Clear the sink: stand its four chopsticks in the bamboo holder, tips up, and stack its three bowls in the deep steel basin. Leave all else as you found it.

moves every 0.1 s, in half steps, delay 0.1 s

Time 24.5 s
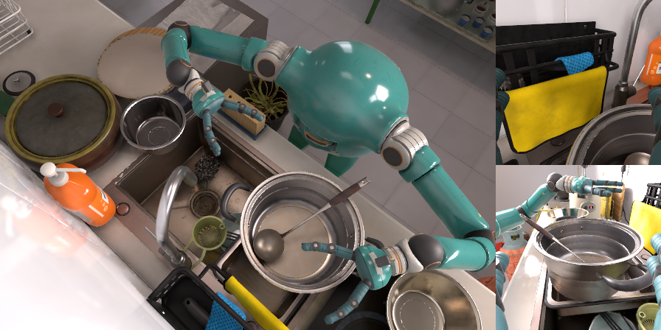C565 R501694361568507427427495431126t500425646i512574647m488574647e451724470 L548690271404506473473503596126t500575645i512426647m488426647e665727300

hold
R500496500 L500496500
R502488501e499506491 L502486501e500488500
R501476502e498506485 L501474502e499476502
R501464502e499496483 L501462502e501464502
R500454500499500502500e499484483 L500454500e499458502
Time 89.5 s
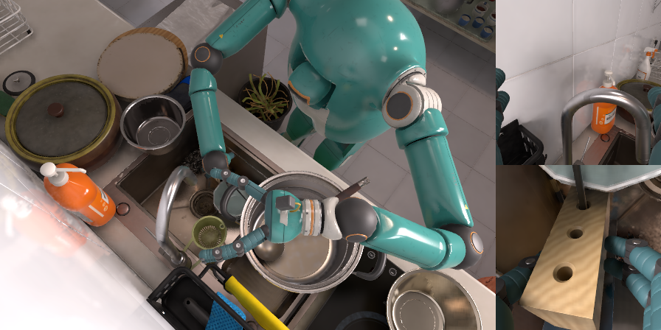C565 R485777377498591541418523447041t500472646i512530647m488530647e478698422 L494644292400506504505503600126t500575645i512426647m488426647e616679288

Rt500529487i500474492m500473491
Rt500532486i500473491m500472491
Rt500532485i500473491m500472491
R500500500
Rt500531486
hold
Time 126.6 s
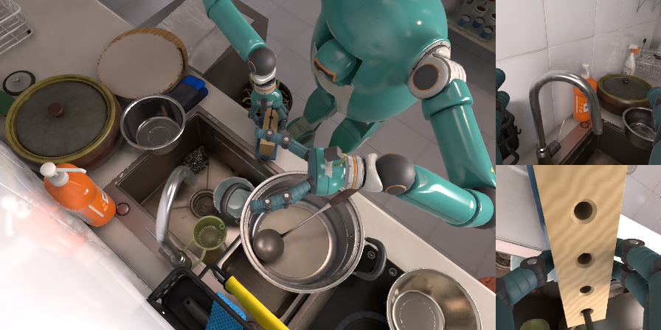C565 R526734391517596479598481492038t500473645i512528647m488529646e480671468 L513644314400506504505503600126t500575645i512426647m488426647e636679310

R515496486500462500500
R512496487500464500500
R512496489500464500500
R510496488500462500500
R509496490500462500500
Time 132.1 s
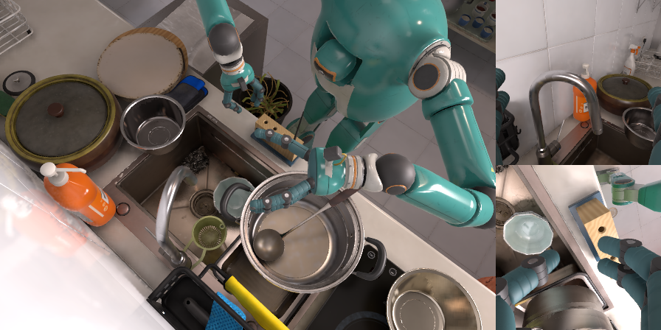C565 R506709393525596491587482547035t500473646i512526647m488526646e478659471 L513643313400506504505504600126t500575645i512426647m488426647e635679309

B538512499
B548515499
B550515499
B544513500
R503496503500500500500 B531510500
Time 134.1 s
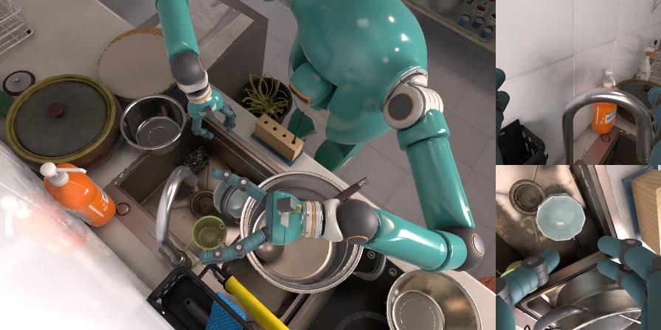C565 R488709371525596492587482546035t500473646i512526647m488526646e461652450 L494644292400506505505503600126t500575645i512426647m488426647e617678287

Re511448497
Re515444498
R502500501e516448495
Re516454495
hold
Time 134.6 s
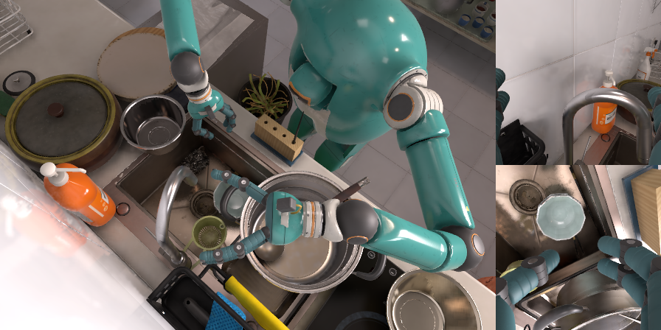C565 R488709371525596492587482546035t500473646i512526647m488526646e465638449 L494644292400506505505503600126t500575645i512426647m488426647e617679287

hold
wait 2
R500500500
R500504500t500505500i500495500m500495500
R498512499502504501500
R497528497502512499500t500505500i500495500
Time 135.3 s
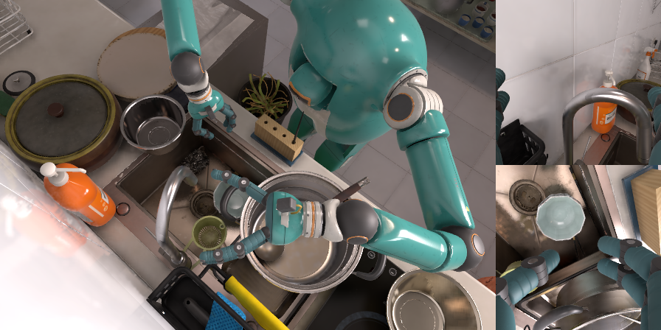C565 R488710371525597492587482546032t500475646i512524647m488524646e465638448 L494644292400506505505503600126t500575645i512426647m488426647e617679287

R497552491504522499500t500504500i500495500m500495500e498516485
R495574488506528500500t500506498i500496499m500496499e498522479
R496582486506532502500t500501500i500499500m500499500e499526475
R495584488506534502500t500505499i500496499m500497499e497532474
R495582488506536502500t500499501i500500501m500501501e500532473
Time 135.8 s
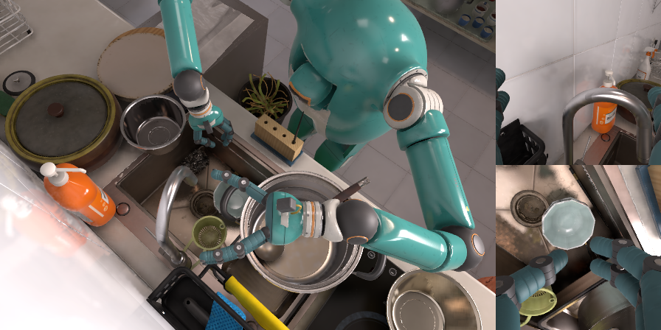C565 R486727368523597490595480524020t500481645i512519646m488519646e465645443 L494644292400506505505503600126t500575645i512426647m488426647e617678287

R495584488506536500500t500503499i500497499m500497499e501536471
R493578488504534501500t500498501i500501501m500500501e504532472
R493578489506534502500e505534470
R493570489506534502500e505532470
R495570490506534500500e507534471
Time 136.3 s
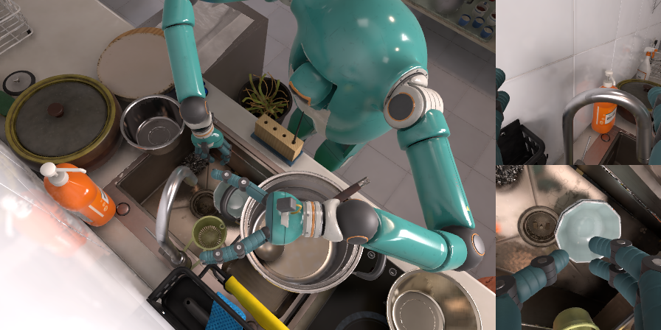C565 R485748365519598489598480491019t500482645i512518647m488518647e466654435 L494644292400506505505503600126t500575645i512426647m488426647e617679287

R495566490506534500500
R495562490506534502500
R498572493506534502500
R497570491504530501500e513540472
R500560494502520501500e511534476
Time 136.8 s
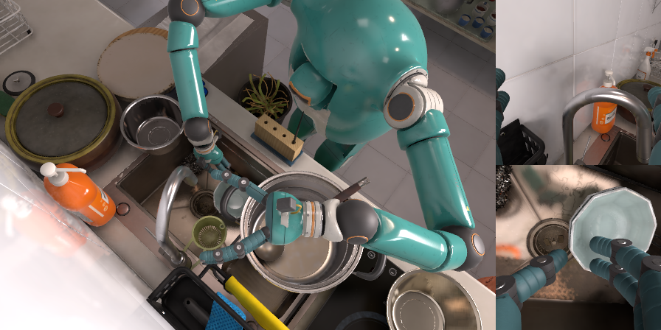C565 R483767363515598489590482461020t500481646i512519647m488518647e468665427 L494644292400506505505503600126t500575645i512426647m488426647e617678287

R502542494502510501500
R503526497
R501512498500502500500
hold
hold
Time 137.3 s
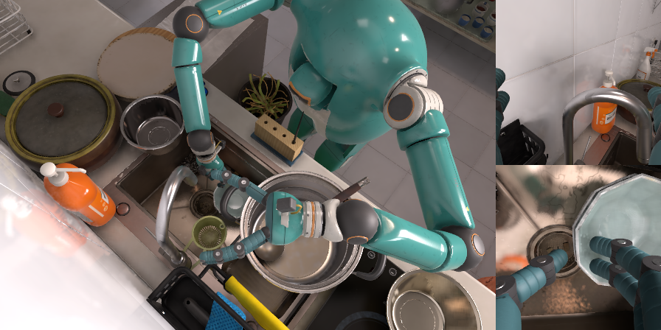C565 R483775362514598489587482454020t500481646i512519647m488518647e470669425 L494644292400506505505503600126t500575645i512426647m488426647e617678287

R499508496
R499518491
R499530489
R497534489500498500500
R501534490
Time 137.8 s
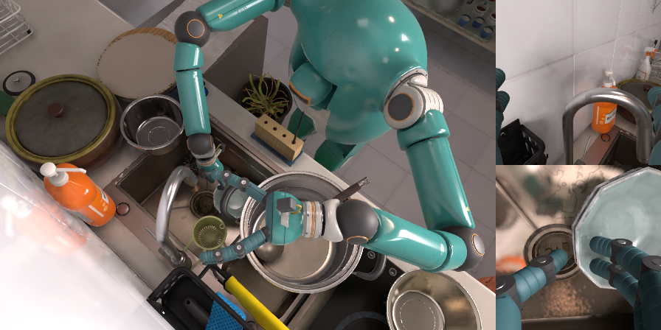C565 R483781359514598489587482454020t500481646i512519647m488518647e471675423 L494644292400506505505503600126t500575645i512426647m488426647e617679287

R502530494
R503522497
R502516499
hold
hold
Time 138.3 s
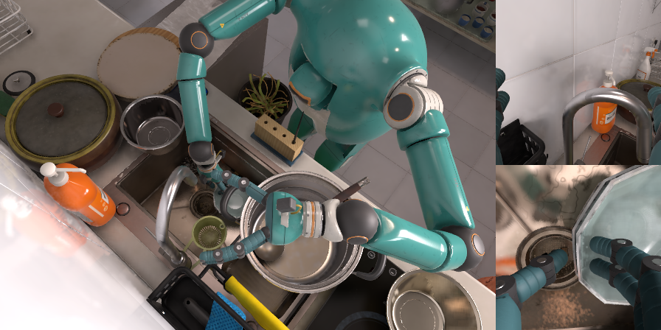C565 R484786359514598489587482454020t500481646i512519647m488518647e473680422 L494644292400506505505503600126t500575645i512426647m488426647e617678287

hold
Rt500506500i500494500m500494500
hold
Ri500494500m500494500
Rt500506500i500493500m500494500
Rt500500499i500494500m500494500
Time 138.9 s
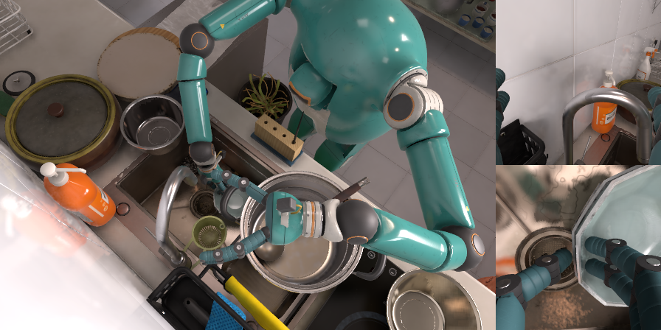C565 R483786359514598489587483454010t500486646i512513647m488513647e473680422 L494644292400506505505503600126t500575645i512426647m488426647e617678287

Rt500500499i500493499m500499499
Rt500508497i500496498m500496498
Rt500517493i500491495m500491495
Rt500525487i500486492m500484492
Rt500524486i500483491m500482491
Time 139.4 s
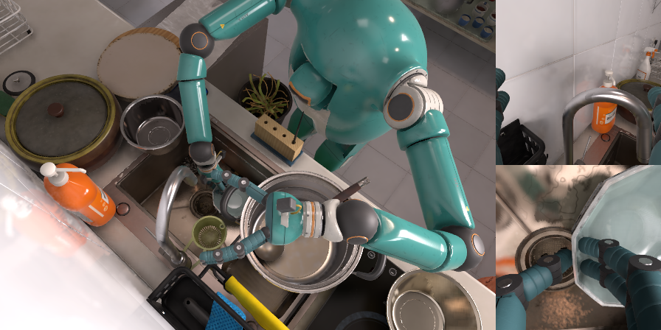C565 R483786359514598489587483454001t500490645i512508646m488508646e473680422 L494644292400506505505503600126t500575645i512426647m488426647e617679287

Rt500522487
Rt500522488
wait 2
R499502498500504500500
R499502496500510500500e505494491
R499502491500518500500
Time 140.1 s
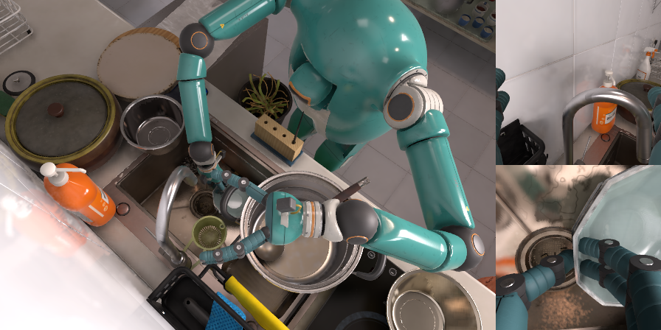C565 R483786358514598489586482453000t500491644i512507646m488508645e473680421 L494644292400506505505503600126t500575645i512426647m488426647e617679287

R495502488501526502500
R494502486501532502500
R495502484500534500500i500486493m500480490
R493502483500536500500
R493502483501538502500
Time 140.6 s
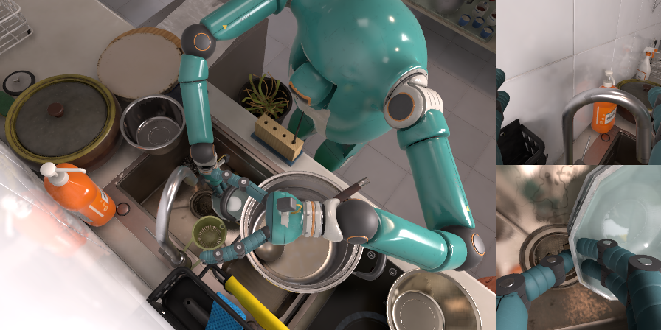C565 R483786355511598486572482433000t500491644i512506645m488510646e475679419 L494644292400506505505503600126t500575645i512426647m488426647e617679287

R493502481501538502500
R493502481499536502500e515492477
R493502481499536502500e517492478
R493502481502536501500t500522488i500487494m500478489e517494478
R494502479502538501500
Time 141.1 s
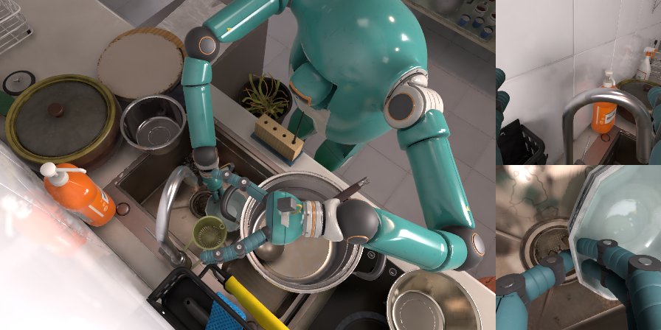C565 R482786351506598483547482414000t500491644i512506645m488510646e478677414 L494644292400506505505503600126t500575645i512426647m488426647e617678287

R494504479501538502500
R492502479501536502500
R492504479501536502500
R492504477501538502500
R491502474502538501500
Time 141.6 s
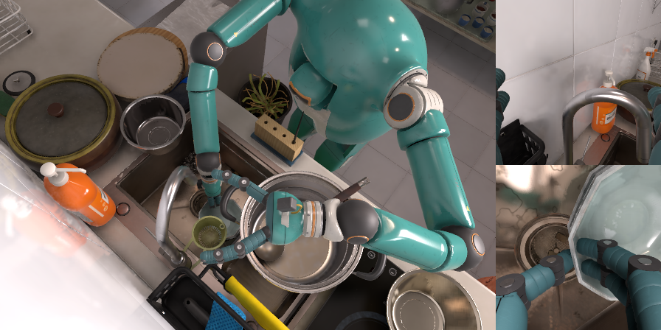C565 R481786345500598482514483403000t500491644i512506645m488509646e483676409 L494644292400506505505503600126t500575645i512426647m488426647e617678287

R491504476502534501500
R491504481499530502500
R494504486499524502500e511514493
R493504489502516501500i500488495m500478488e507514496
Re505510497
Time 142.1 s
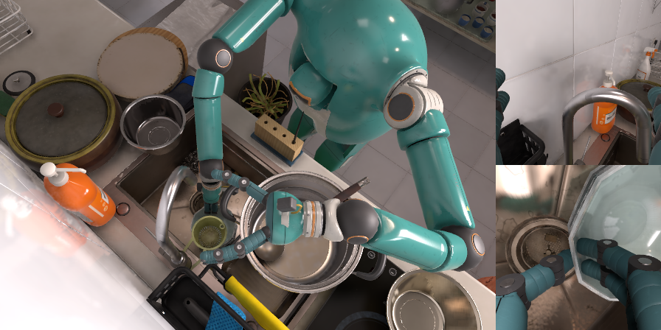C565 R481786341496598483493482402000t500491644i512506645m488509646e486679406 L494644292400506505505503600126t500575645i512426647m488426647e617678287

R494504498502504501500
hold
hold
R500500500500500500500
hold
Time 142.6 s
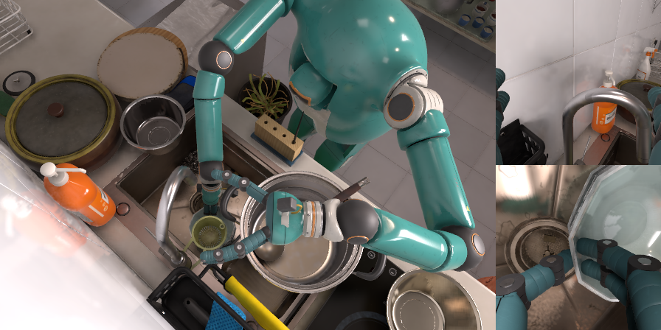C565 R481786340496598483491483402000t500491645i512506645m488509646e486679406 L494644292400506505505503600126t500575645i512426647m488426647e617679287

hold
hold
R496502501
R500500500500500500500
R500500500
hold
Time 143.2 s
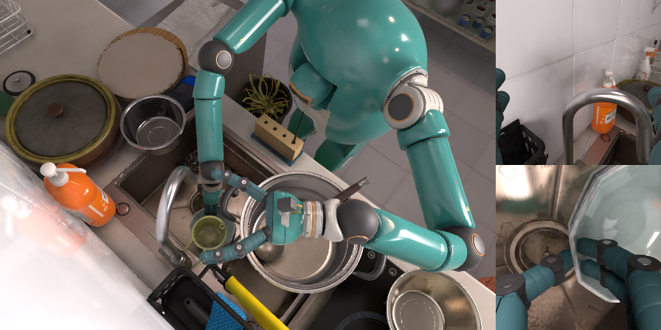C565 R481785340496598482492482402000t500491644i512506646m488509646e486678406 L494644292400506505505503600126t500575645i512426647m488426647e617678287

hold
hold
Rt500512494i500493497m500487494
Rt500501500i500499500m500499500
Rt500499500i500501500m500501500
Rt500498500i500503500m500503500
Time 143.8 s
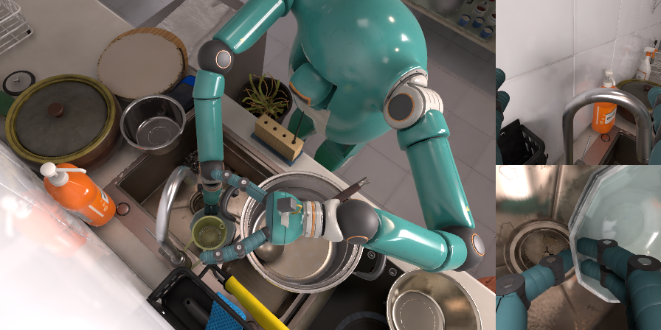C565 R481785340496598482492482402002t500489645i512506646m488509646e486678406 L494644292400506505505503600126t500575645i512426647m488426647e617678287

Rt500497500i500504500m500503500
Rt500493500i500509500m500507500
Rt500492500i500509500m500507500
Rt500495500m500505500
hold
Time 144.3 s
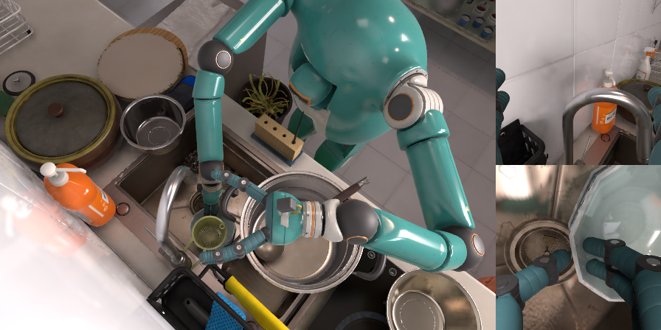C565 R481785340496598483492482402017t500482645i512515646m488517646e486678406 L494644292400506505505503600126t500575645i512426647m488426647e617678287

Ri500502501m500501501
R499498502t500499501i500502501m500502501
R495494503502502501500t500499500
R493486504t500497500i500504500m500503500
R498472508500502500500t500497500
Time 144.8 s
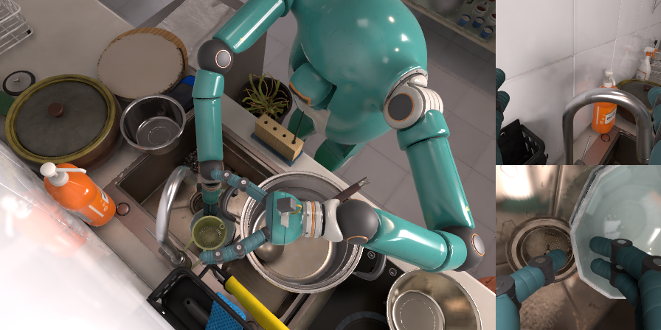C565 R480783341495599483491483402024t500479645i512520647m488520647e486677406 L494644292400506505505503600126t500575645i512426647m488426647e617679287

R502460513500502500500t500495500i500505500m500504500
R504454520500504500500
R506458527501508496500t500496500i500504500m500504500
R508466530502516492500t500498500
R508476528504526489500t500497500i500503500m500503500e488466513
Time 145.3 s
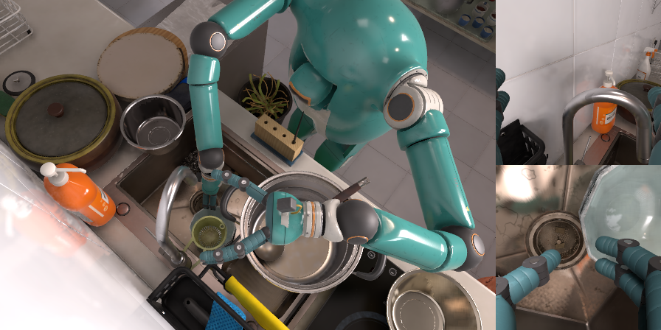C565 R481773346497599484484484403033t500474646i512525647m488524647e482664409 L494644292400506505505503600126t500575645i512426647m488426647e617679287

R507482525504532487500t500498500e490476514
R507486525503534484500t500497500i500503500m500503500e486484517
R508486523503534484500i500502500e486484519
R511490526505534483500t500497500i500503500m500503500
R509488526505536485500t500498500
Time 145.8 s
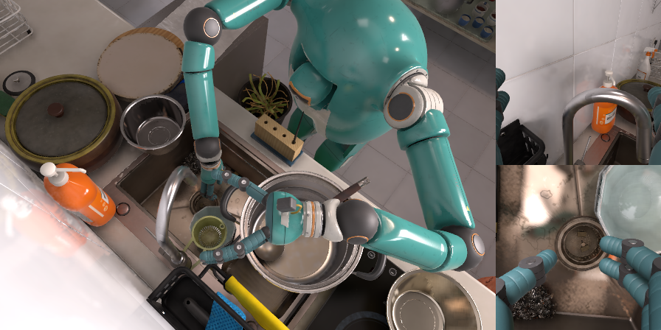C565 R484770353506599486453491412040t500471646i512528647m488528647e478659414 L494644292400506505505503600126t500575645i512426647m488426647e617679287

R508486523503536484500i500502500m500502500
R508490523503532484500t500499500
R506492521502528488500
R506492514502520492500
R504494507502512494500
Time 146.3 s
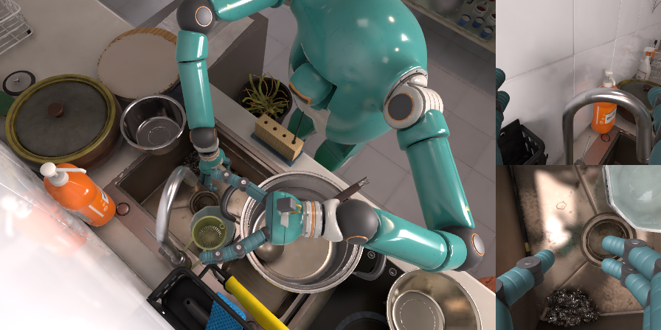C565 R486767359514598485430499429044t500469646i512530647m488530647e475655419 L494644292400506505505503600126t500575645i512426647m488426647e617678287

hold
hold
hold
Rt500498500i500502500m500502500
Rt500488503i500511502m500512502
Rt500476504i500524503m500524503
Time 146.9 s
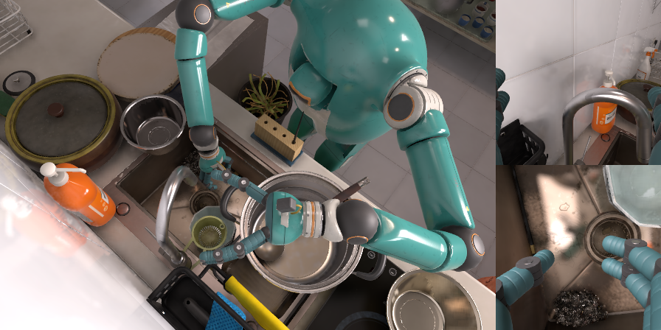C565 R486766359515598485428500430049t500466646i512532647m488532647e474656419 L494644292400506505505503600126t500575645i512426647m488426647e617678287

Rt500465501i500536501m500536501
Rt500468498i500534498m500534498
hold
Rt500488497i500511497
hold
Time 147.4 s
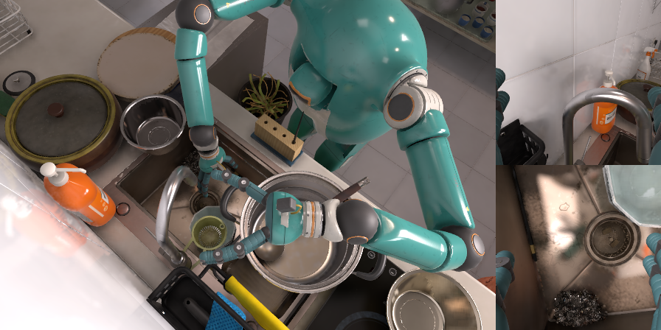C565 R486766359515598485429500430126t500427647i512572647m488573647e474656419 L494644292400506505505503600126t500575645i512426647m488426647e617678287

Rm500501499
R501502498t500507500i500493500m500493500
R506504494499500498500t500512500i500488500m500489500
R511508491497500497500i500488500m500489500
R512508489497500497500t500509499i500490499m500490499
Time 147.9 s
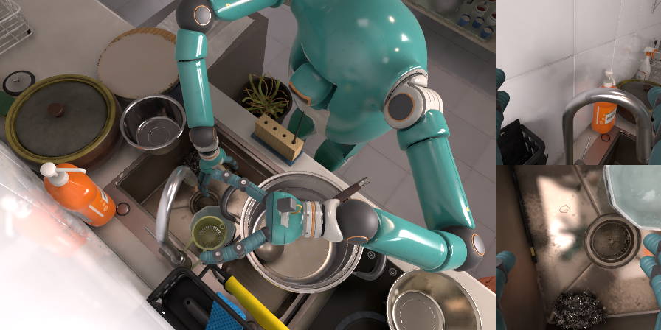C565 R488768358516597484429500430109t500436646i512562647m488562647e474657419 L494644292400506505505503600126t500575645i512426647m488426647e617678287

R511508491497500497500t500507499i500489499m500490499
R506504494t500506500i500489500m500490500
Rt500506500i500488500m500489500
Rt500507500i500487496m500488498
Rt500508500i500488493m500489495
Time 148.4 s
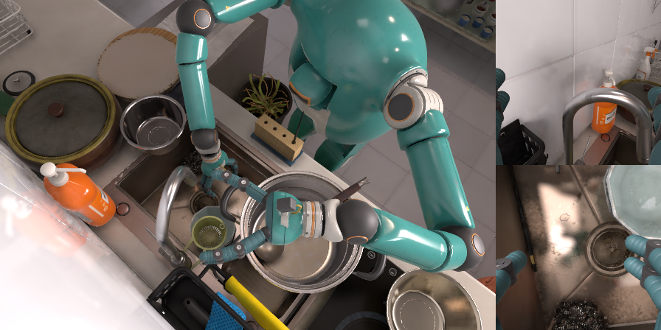C565 R489768356517597483429501430085t500445646i512546646m488548647e474659419 L494644292400506505505503600126t500575645i512426647m488426647e617678287

Rt500508500i500487486m500488489
Rt500508499i500488488m500487486
Rt500509495i500489491m500489488
R499500502t500509491i500490496m500490493
R496500505500502500500t500510488i500491499m500490498e502492499 B500501501
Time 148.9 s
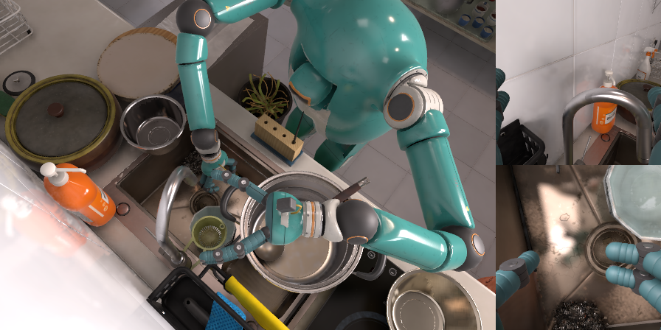C565 R489768357517597483429501430053t500458642i512528631m488529631e474659419 L494644292400506505505503600126t500575645i512426647m488426647e617678287

R492500512t500512488i500489500m500488500 B500503504
R486500519500504500500t500510492i500495500m500495500 B499506508
R480502530500504500500t500508496i500495500m500495500 B499509511
R475500534500506500500t500506499m500497500 B499511514
R471498539500506500500t500505500 B498513516
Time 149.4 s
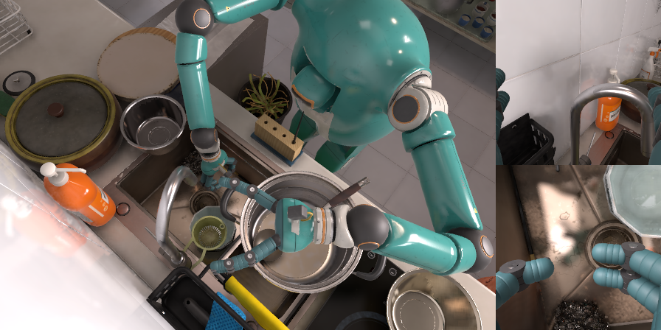C565 R488768357517597483428500431028t500473630i512518631m488518631e474656417 L502644285400506501501503600126t500575645i512426647m488426647e623678286

R466500544500508500500t500508500 B498514518
R466500548500508500500 B498514519
R466500550500508500500t500505500e481484534 B498515520
R464500550502508501500t500500499i500499499m500499499 B498515519
R466500544502508501500t500503498i500496498m500496498 B498514518
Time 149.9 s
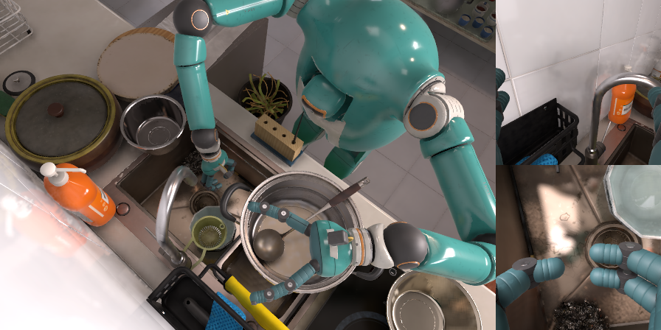C565 R489768357517597483428500431020t500480630i512517631m488517631e474653412 L515644275400506495495503600126t500575645i512426647m488426647e638679283

R469498539500506500500t500500499i500499500m500499500 B498512516
R474500536500504500500t500503499i500498499m500498499 B499511514
R479500529500504500500t500501501i500502501m500502501 B499509512
R483500520 B499507509
R491500514500502500500 B499504505
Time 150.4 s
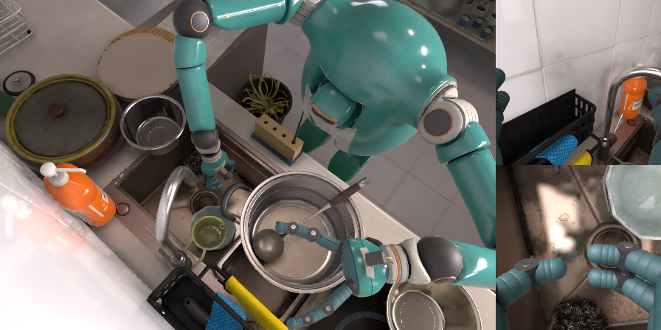C565 R489768356517597483428500430017t500482629i512516630m488516630e474651410 L527644267401506489490503599126t500575645i512426647m488426647e648679282

hold
hold
hold
hold
R501500498
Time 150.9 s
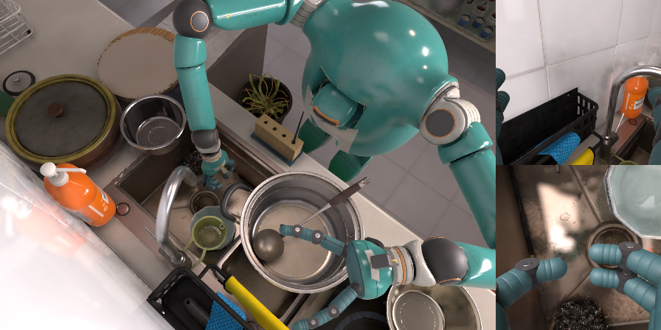C565 R489768357517597483428500430018t500482629i512517631m488517630e474651410 L527644267401506489490503599126t500575645i512426647m488426647e649679282

hold
hold
R500500500497480503500e491512514
R500500500491456508500
R498500499486432512500
R500500500483412514500
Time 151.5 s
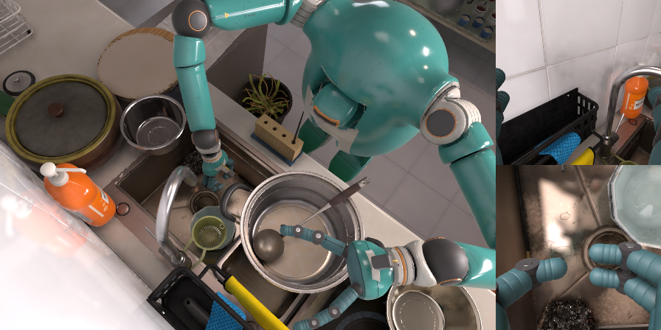C565 R489768356517597483452493413018t500482629i512517631m488517630e472654414 L527644267401506489490503599126t500575645i512426647m488426647e649678282

R500500500483404516500e487520523
R500500500482402518500
R500500500482402518500
R500500500480402517500e491516516
R500500500480402517500
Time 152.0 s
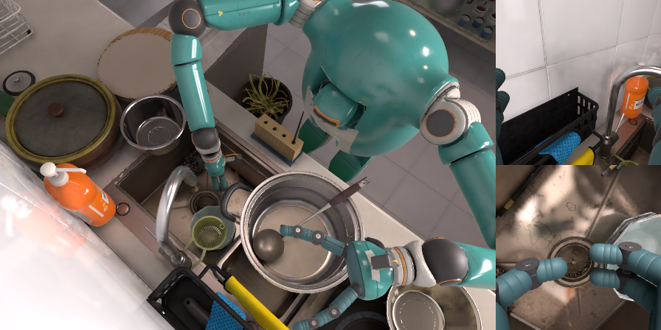C565 R489768357517597483531478407018t500482629i512517631m488517630e469660419 L527644267401506489490503599126t500575645i512426647m488426647e649679282

R501498498482402518500
R500498500482400518500e496512511
R500502500482400518500
R500500500480402517500
R500502500482402518500e497512510
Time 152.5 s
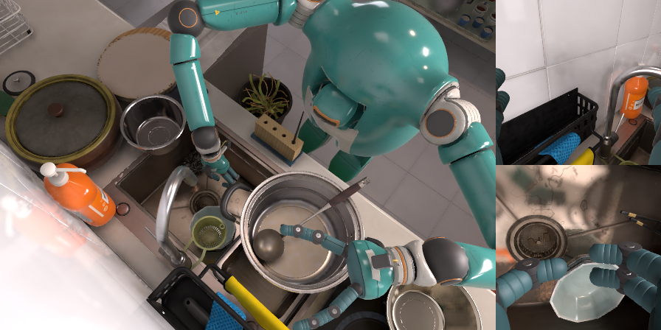C565 R489768356517597483594479473018t500482629i512517631m488517630e467664423 L527644267401506489490503599126t500575645i512426647m488426647e649679282

R500500500482402518500
R501498498483404516500e498508506
R500500500486422512500
R501502498488444511500
R512508495494466506500
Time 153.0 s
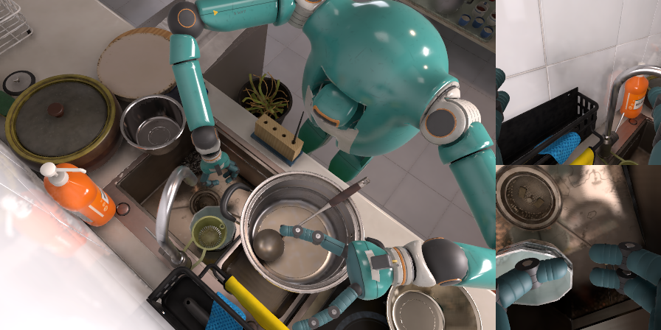C565 R489768356517597483585494552018t500482629i512517631m488517630e467666425 L527644267401506489489503599126t500575645i512426647m488426647e649679282

R524518489499484504500
R542530479499490502500e513516456
R554542473499488504500
R562546469501486504500
R564546469501488504500
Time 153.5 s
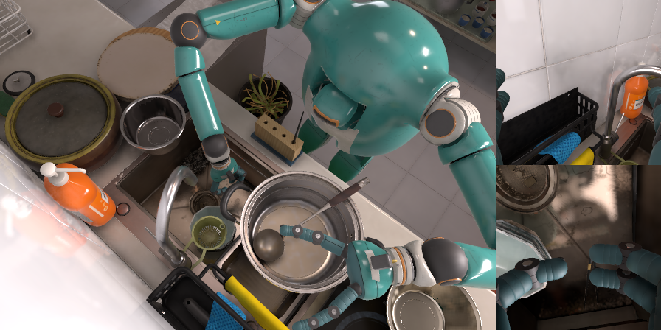C565 R500777351516598485574498567018t500482629i512517631m488517630e471672413 L527644267401506489489503599126t500575645i512426647m488426647e649679282

R559546470499490504500
R553544470499492502500
R544540472e532532456
R539538474
R529538482501500502500
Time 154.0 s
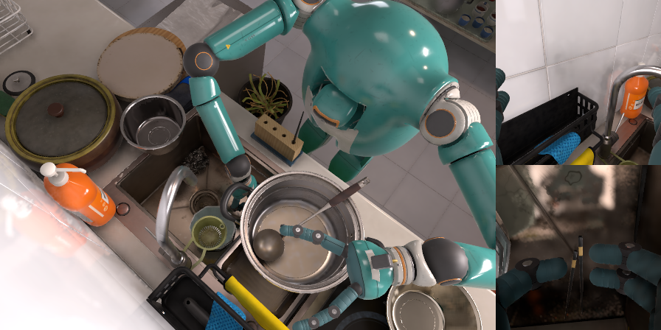C565 R513787344515598486571500571018t500482629i512517631m488517630e480681401 L527644267401506489489503599126t500575645i512426647m488426647e649678282

R519540485501502502500
R512540489503504503500
R509538492503504503500
R506530494503504503500
R505520497
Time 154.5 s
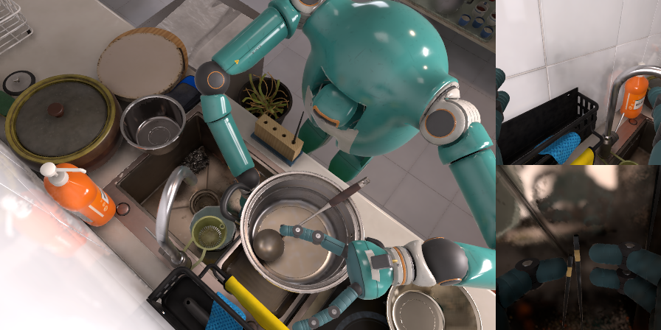C565 R517798340513598488572500569018t500482629i512517631m488517630e486690396 L527644267401506489489503599126t500575645i512426647m488426647e649679282

R502510499499502502500
hold
hold
hold
R501504498
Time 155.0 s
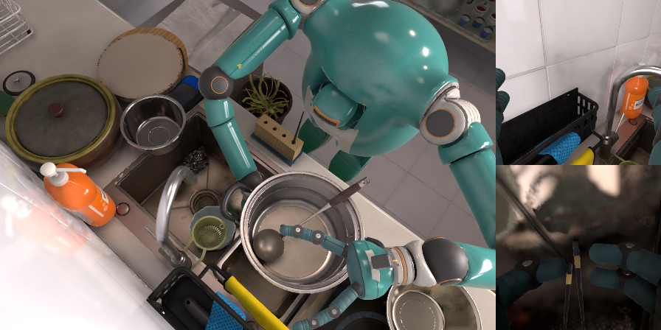C565 R518800340511599488573500568018t500482629i512517631m488517630e487691396 L527644267401506489490503599126t500575645i512426647m488426647e649679282

R501508496
R504512493
R505516491
R505520491
R505520491
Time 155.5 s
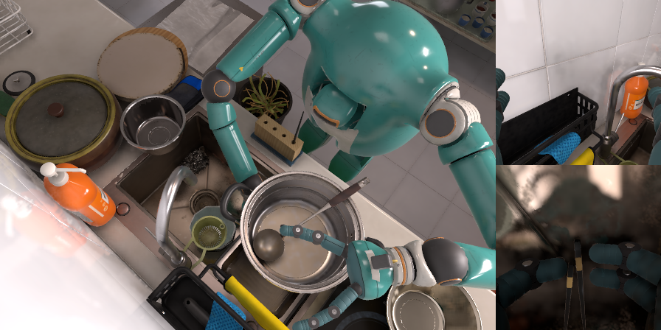C565 R519803338511599488573500568018t500482629i512517631m488517630e489694395 L527644267401506489490503599126t500575645i512426647m488426647e649679282

R504514493
R504510495
hold
hold
hold
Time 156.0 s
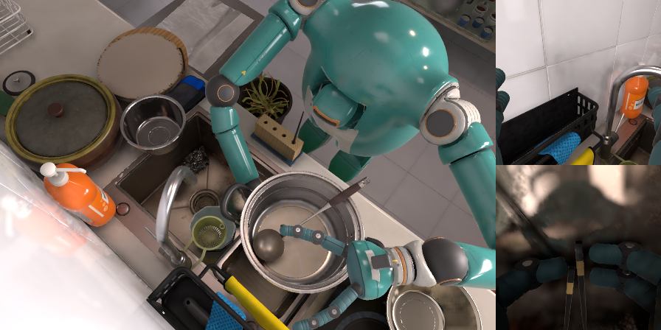C565 R519806337511599488573500568018t500482629i512517631m488517630e491697394 L527644267401506489490503599126t500575645i512426647m488426647e649679282

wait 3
R500502500
hold
R500500500
hold
R500500500
hold
hold
Rt500505500i500495500m500495500
hold
Rt500505500i500495500m500495500
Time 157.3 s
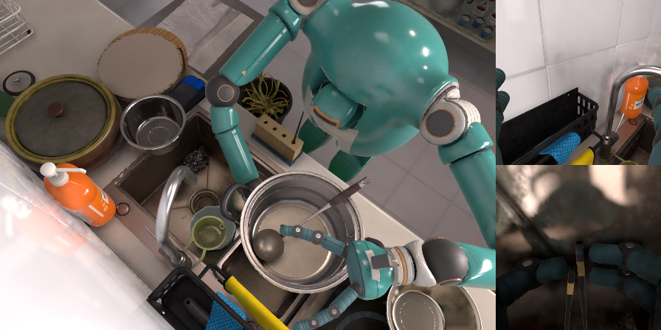C565 R519806337511599488573500568014t500484629i512515631m488515631e491697394 L527644267401506489490503599126t500575645i512426647m488426647e649679282

Rt500504500i500495500m500495500
Ri500495500m500495500
Rt500503500i500495500m500495500
Rt500503500i500495500m500495500
Rt500504500i500495500m500495500
